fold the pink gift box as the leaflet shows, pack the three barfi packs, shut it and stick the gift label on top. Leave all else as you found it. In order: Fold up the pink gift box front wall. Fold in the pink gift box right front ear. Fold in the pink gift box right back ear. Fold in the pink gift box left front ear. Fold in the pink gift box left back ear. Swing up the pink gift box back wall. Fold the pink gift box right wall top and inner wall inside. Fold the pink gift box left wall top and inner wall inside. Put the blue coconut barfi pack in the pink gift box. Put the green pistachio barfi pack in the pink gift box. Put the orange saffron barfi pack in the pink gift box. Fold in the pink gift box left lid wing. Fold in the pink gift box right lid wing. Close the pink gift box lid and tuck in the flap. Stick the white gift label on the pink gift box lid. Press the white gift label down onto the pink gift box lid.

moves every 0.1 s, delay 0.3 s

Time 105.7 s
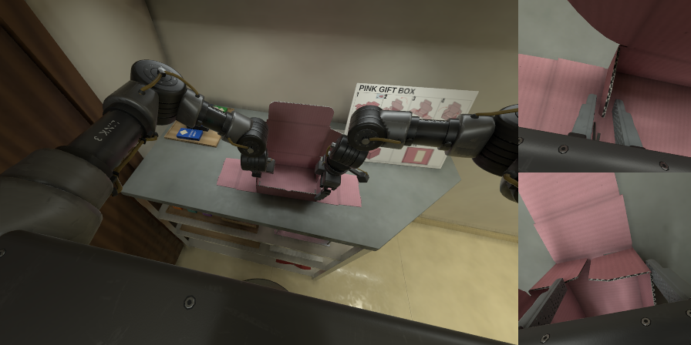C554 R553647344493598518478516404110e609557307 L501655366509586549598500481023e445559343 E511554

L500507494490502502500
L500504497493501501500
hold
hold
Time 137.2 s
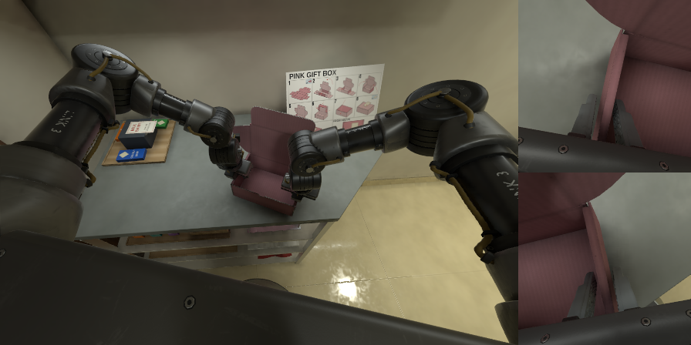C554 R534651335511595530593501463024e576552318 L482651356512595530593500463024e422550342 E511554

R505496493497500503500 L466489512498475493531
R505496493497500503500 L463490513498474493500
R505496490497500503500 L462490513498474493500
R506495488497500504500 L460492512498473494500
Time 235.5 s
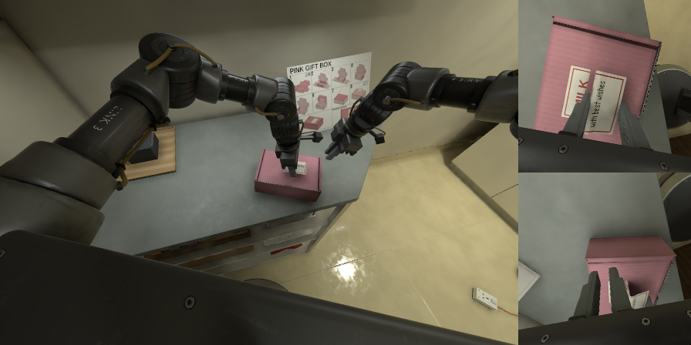C554 R560631362473596507498507400014e609540307 L531639352526597499482504402036e457547341 E511554

L501494505
hold
hold
hold
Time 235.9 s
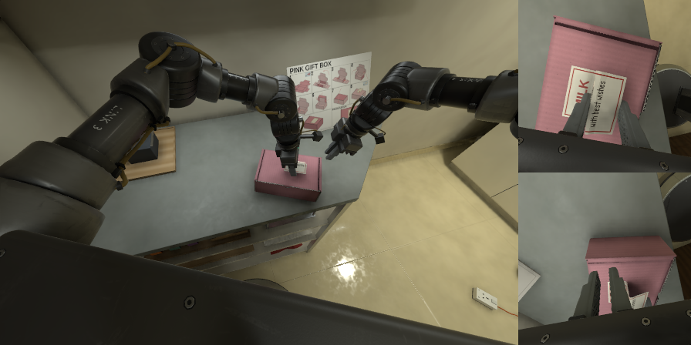C554 R560631362473596507498507400014e609540307 L531638353526597498481503402036e458546341 E511554

R489498503499498509486 L500500501501500500500
R479497507498496519500 L501500501502500499500
R474496509497495525500 L501500502502500499500
R474496510497495525500 L501501502502500500500
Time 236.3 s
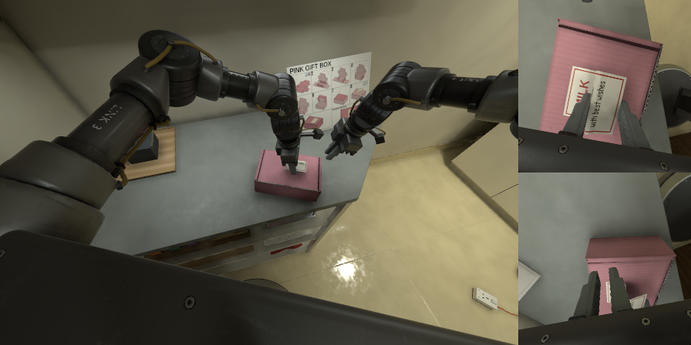C554 R560631362473596507498507400014e609540307 L531638354526597499481503402036e458546341 E511554

R473497510497495525500 L500501502503500500500
R472498509497495525500
R474503506498496520500 L499500502503500499500
R477508504499498514500 L500500502
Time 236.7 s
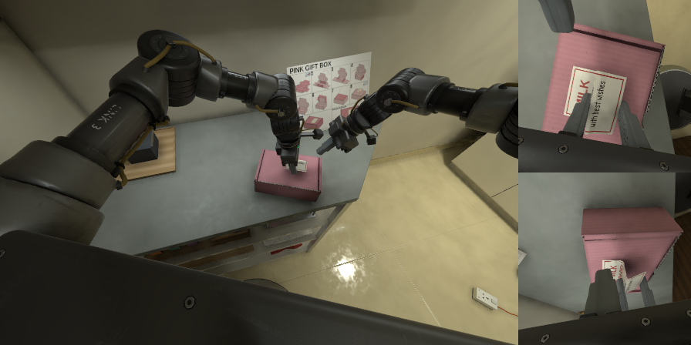C554 R550629365446584501503503400000e610548307 L531638354526596501481506402036e457546341 E511554

R480513502500499507500 L500501502503500499500
R483516500 L501501501
R483518499 L500500501502500500500
R485517499 L500500502502500500500
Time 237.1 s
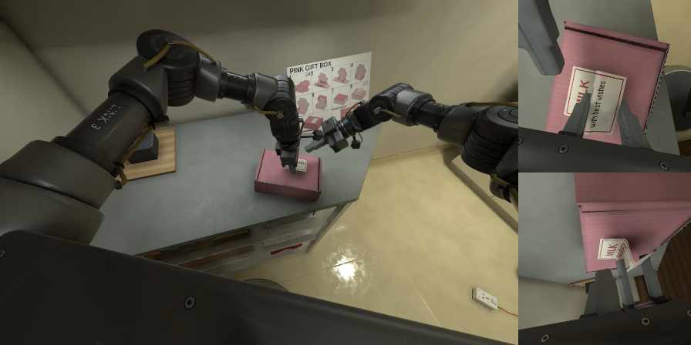C554 R540630368425566495508501400000e605559309 L531638355527596505481510402036e457545341 E511554

R490512499
hold
hold
hold
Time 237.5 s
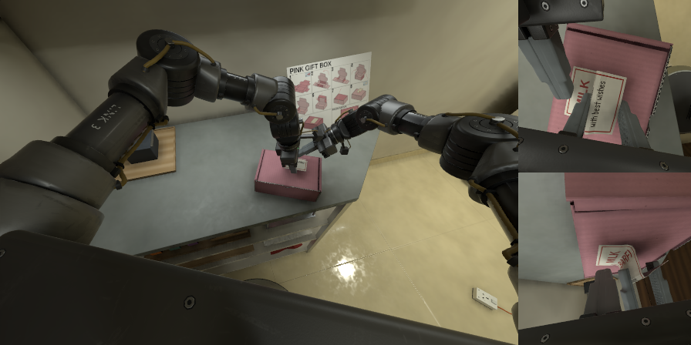C554 R533637368424564494508501400000e600565310 L531638356527596508481513403036e457546341 E511554

hold
R500503500
R500506500
R500508500
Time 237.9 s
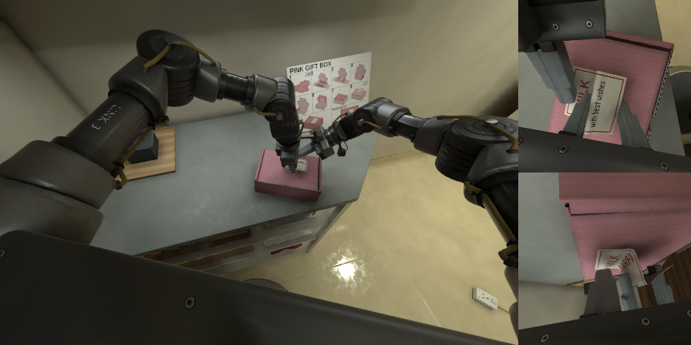C554 R532638368424564495508501400000e599566311 L531638356527596508481513403036e457546341 E511554

R500508500
R500506500
R500505499
hold
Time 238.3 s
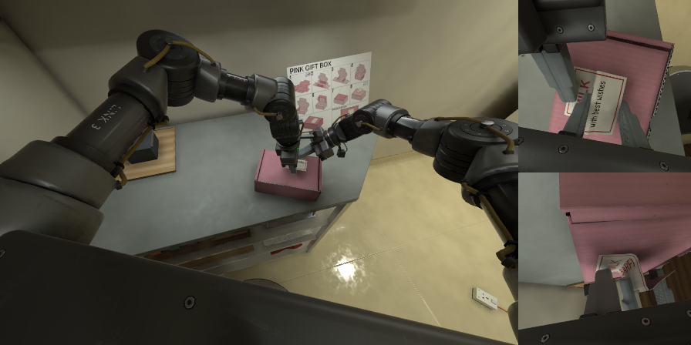C554 R532640368424564495508501400000e599567311 L531638356528596508481513403036e457546341 E511554

hold
L500500497500500500512
L499500495499500500500
L499500494
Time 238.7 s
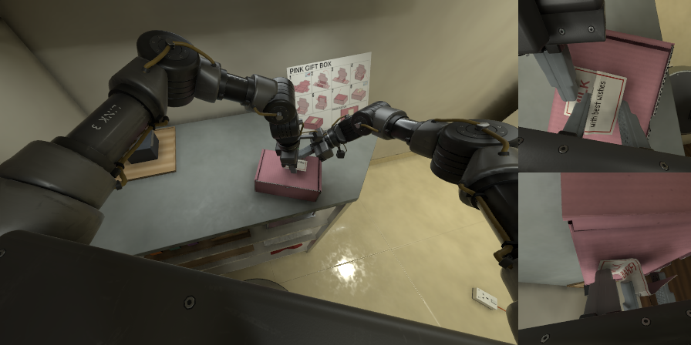C554 R533641368423564495508502400000e598568311 L531639356528596508482513403036e457546342 E511554

L499499497499500500518
L499500495498500501500
L498501492496500501518
L498501489494500501500
